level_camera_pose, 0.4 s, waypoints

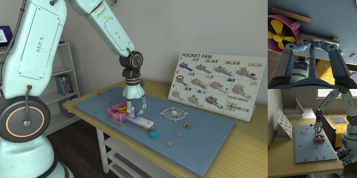R -19 383 659, 0 100 0, 52 0 -85, 9, tips 0 -13 146, 9 6 145, -12 6 145. Base. Camera 441, -2 37 93, 100 6 0
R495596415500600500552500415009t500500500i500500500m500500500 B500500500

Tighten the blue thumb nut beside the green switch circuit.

R495596414500600500460500409000t500504499i496497499m505498498
